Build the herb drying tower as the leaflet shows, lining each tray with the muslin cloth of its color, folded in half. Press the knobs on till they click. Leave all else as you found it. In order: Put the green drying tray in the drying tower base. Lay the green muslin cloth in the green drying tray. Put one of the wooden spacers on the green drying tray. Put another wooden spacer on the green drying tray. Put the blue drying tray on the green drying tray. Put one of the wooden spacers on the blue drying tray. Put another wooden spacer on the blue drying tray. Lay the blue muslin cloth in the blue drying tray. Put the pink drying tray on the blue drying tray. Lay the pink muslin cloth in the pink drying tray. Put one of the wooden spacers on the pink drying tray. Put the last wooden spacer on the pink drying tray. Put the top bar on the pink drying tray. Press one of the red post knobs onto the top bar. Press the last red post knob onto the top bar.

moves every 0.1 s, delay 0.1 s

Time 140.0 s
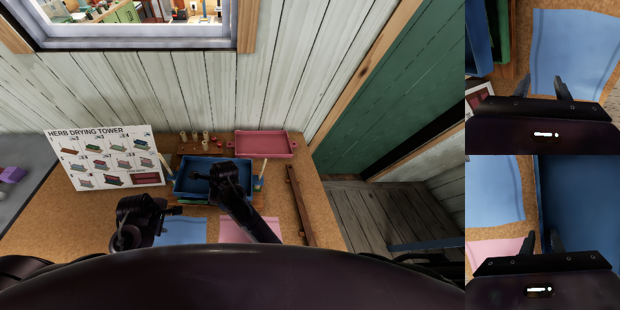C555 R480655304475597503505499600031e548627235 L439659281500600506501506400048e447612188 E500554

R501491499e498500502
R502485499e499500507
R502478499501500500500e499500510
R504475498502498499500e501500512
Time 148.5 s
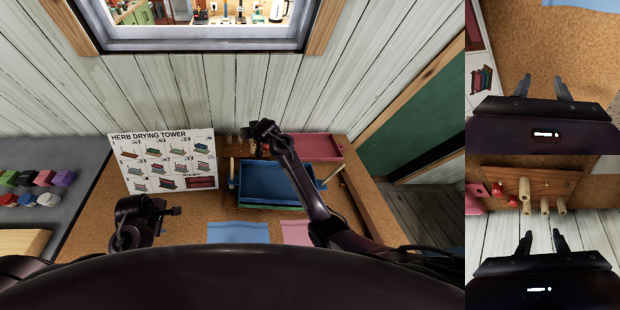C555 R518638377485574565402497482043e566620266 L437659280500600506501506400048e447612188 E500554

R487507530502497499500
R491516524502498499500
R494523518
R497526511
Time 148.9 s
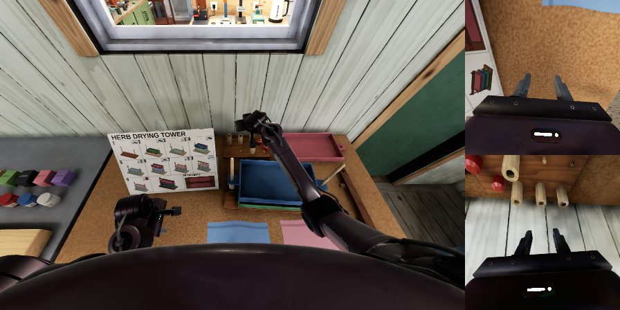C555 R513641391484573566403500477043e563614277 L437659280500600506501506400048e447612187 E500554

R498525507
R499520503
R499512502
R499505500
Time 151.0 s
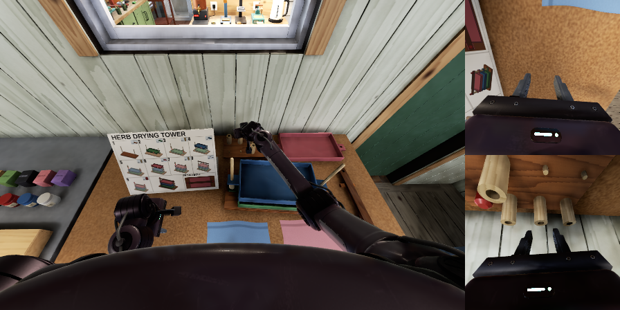C555 R510660397483573567403500476043e559612280 L437658280500600506501506400048e447612187 E500554

R500518500
R500515500
R500512500
R500509500
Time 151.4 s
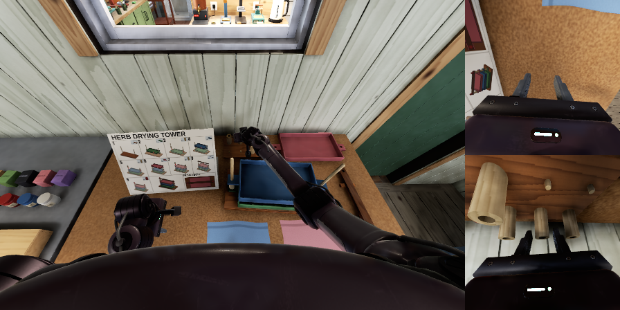C555 R510668398483573567403500476043e558612281 L437658280500600506501506400048e447612187 E500554

R501505499
R501502499
hold
hold
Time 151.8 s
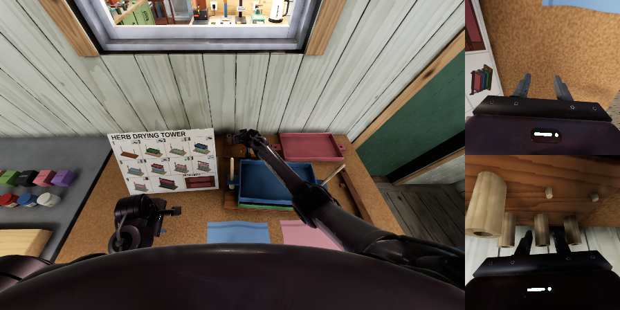C555 R510671398484573567403500476043e557611281 L437658280500600506501506400048e447612187 E500554

R500498499500500500495
hold
hold
hold
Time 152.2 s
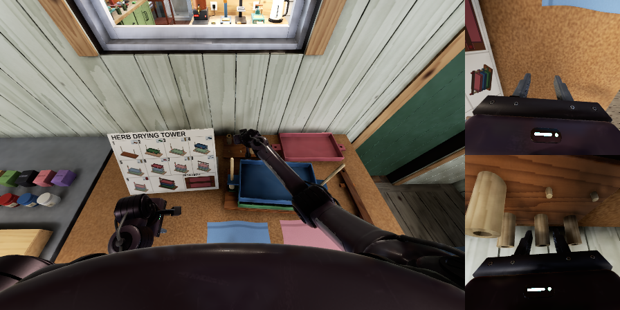C555 R510671398484573567403500476043e557611281 L437658280500600506501506400048e447612187 E500554

R501499499500500500495
hold
R500499499500500500495
R500499499
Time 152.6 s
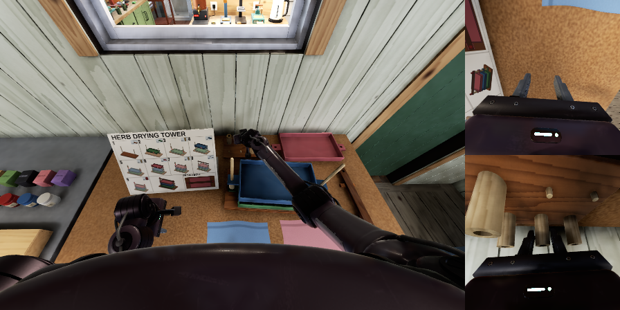C555 R510671398484573567403500476028e557611281 L437658280500600506501506400048e447612187 E500554

R500499499500500500495
hold
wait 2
R501497499500500500495 L500498499
R501492499e501492502 L500493499e499495502
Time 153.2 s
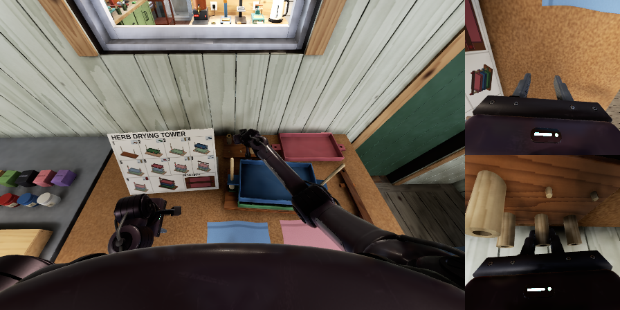C555 R510671398484573567403500476027e556611281 L437658280500600506501506400048e447612187 E500554

R501485499e501483502 L500486499e499486502
R500479499e500478501 L501479499e499481502
R500475498e500479500 L501475499e499481502
R500475498e500480500 L500475499e499482502
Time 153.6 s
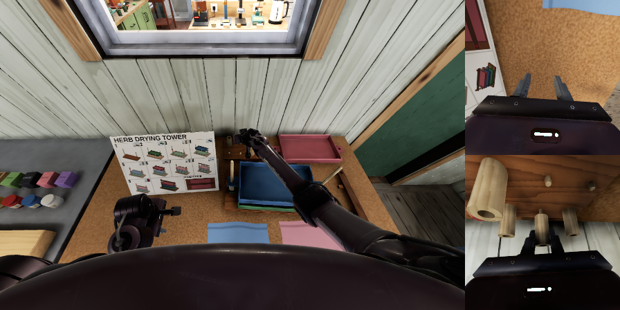C555 R510671398484573567403500476027e557611281 L437658280500600506501506400048e447612187 E500554

R501478499e500479501 L500478499e499482502
R501480499e499479501 L501480499e499482502
R501480499e499479501 L501481499e500481502
R500479499e499479501 L500480499e500481502
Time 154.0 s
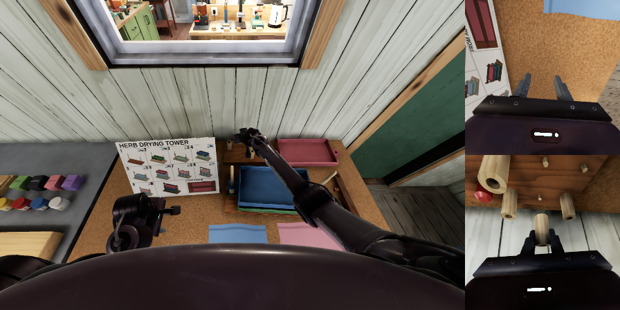C555 R510669398484573567403500476027e557611281 L437657280500600506501506400048e447612187 E500554

R500479499e499479501 L500480498e499481502
R500478499e499479501 L500479499e499481502
R500479498e499479501 L500480499e500481502
R500481499e499478501 L501481499e500481502
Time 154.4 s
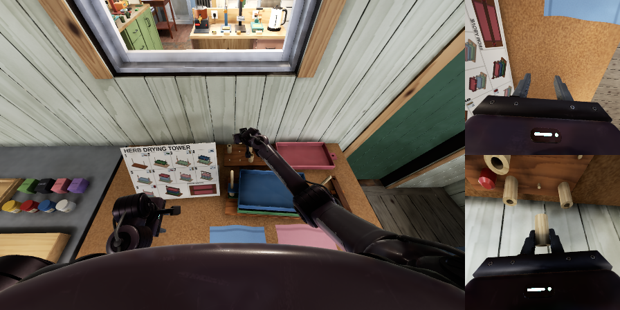C555 R510669398484573567403500476027e557611281 L437657280500600506501506400048e447612187 E500554

R501485499e498478502 L501485499e500481501
R501490499e498484502 L500491499e500487501
hold
hold
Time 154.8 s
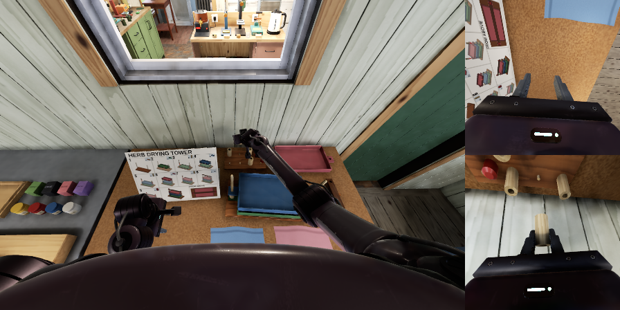C555 R510671398484573566403500476027e557611281 L437659280500600506501506400048e447612187 E500554

hold
hold
R503496495
R505493491501501500500
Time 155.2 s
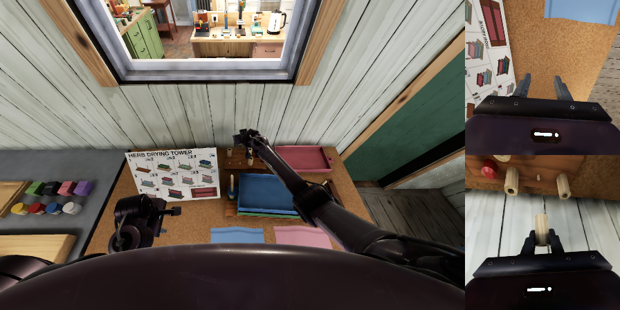C555 R510671398484573566403500476027e557611281 L437659280500600506501506400048e447612187 E500554

R509489486501502500500
R512484481500503500500
R516480477500503500500
R518478473500504500500
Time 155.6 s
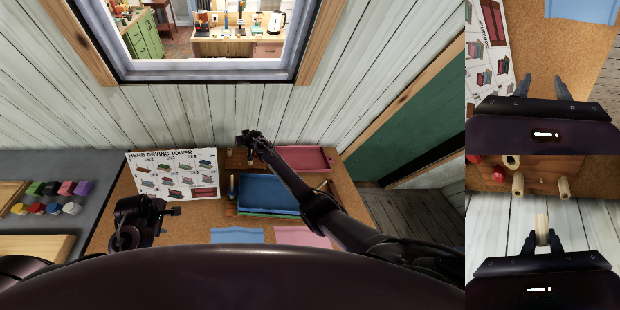C555 R514667393486572567402500479027e563615275 L437659280500600506501506400048e447612187 E500554

R519477472500504500500
R519476472500504500500
R519477472500504500500
R519478472500504500500
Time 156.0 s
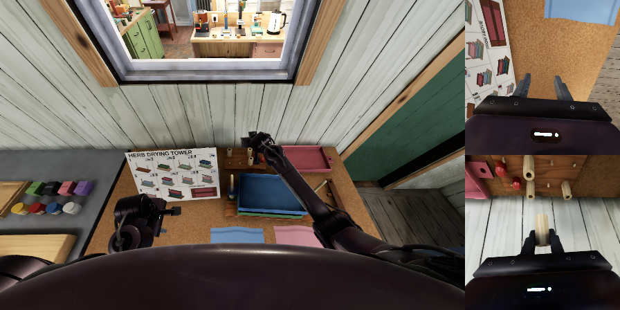C555 R522657381489572568401500484027e572620264 L437659280500600506501506400048e447612187 E500554

R521480473500505500500
R524482473500505500500
R528486474500506500500
R530489474500507500500
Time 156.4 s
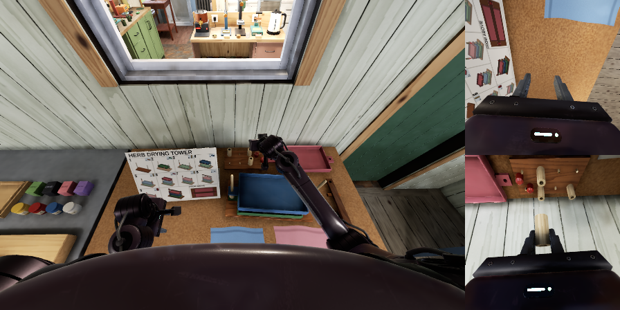C555 R530649370493572569400500490027e579622253 L437659280500600506501506400048e447612188 E500554

R531489475500507500500
R531489475500507500500
R531490474500507500500
R531490474500507500500
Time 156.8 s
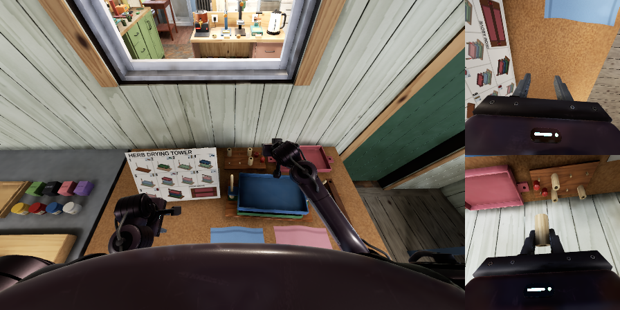C555 R545643358501572569400499501027e585622241 L437659281500600506501506400048e447612188 E500554

R531490475500507499500
R531490475500507499500
R531490474500507500500
R530490474500506500500e493499470
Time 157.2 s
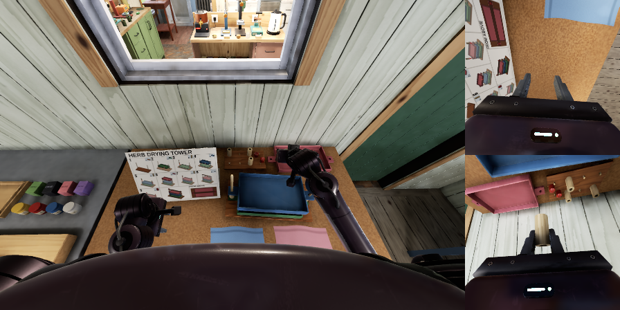C555 R559639347508572569401500512027e589620228 L437659281500600506501506400048e447612188 E500554

R530490474500507500500e489499471
R530489475500507500500e481501473
R531490475500507500500e474502475
R531491475500507500500e468502477
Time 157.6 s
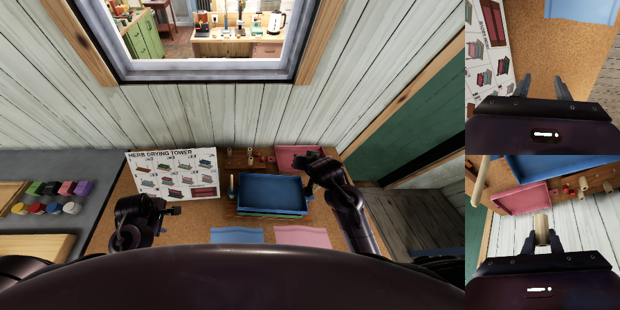C555 R572634336514572568402499521027e582620215 L437658281500600506501506400048e447612188 E500554

R532495476500507500500e468501481 L500500499
R532500477500507499500e472499485
R529504480499507499500e479499487
R525505484500506500500e487498491
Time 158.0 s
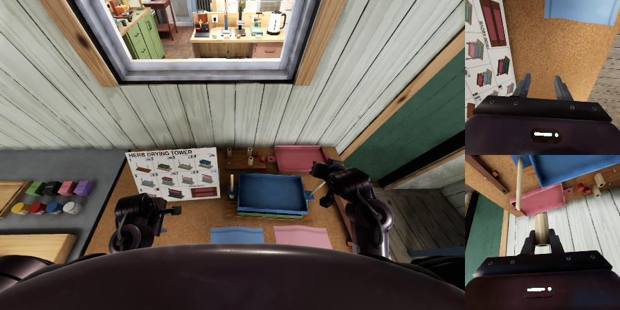C555 R587633326521572566405499532027e568621206 L437659281500600506501506400048e447613188 E500554

R518504489500505500500e493498494
R511503493e496499496
R506501496500502500500e499499498
hold
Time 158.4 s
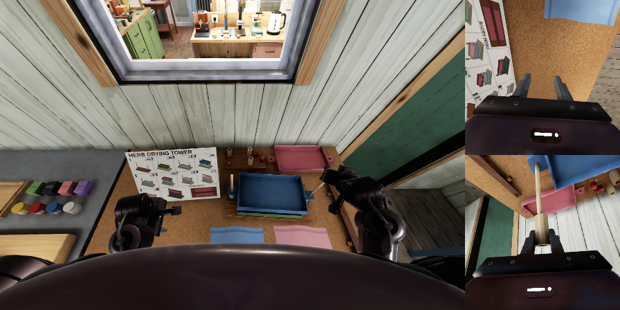C555 R595635321526573564408500538027e563621203 L437658281500600506501506400048e446612188 E500554

hold
hold
hold
R499500499
R498501500
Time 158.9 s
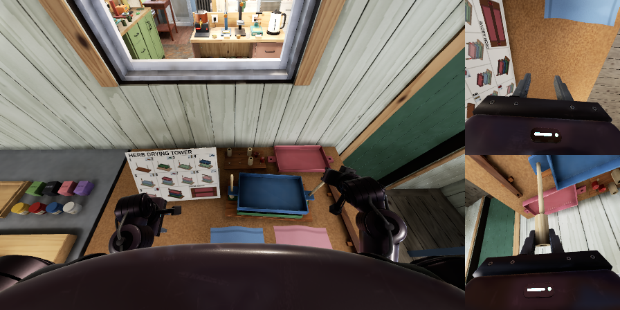C555 R596635321527573563408500539027e563620203 L437659281500600506501506400048e447612188 E500554

R498502500
R499504500500499500500
R499506499
R499507499
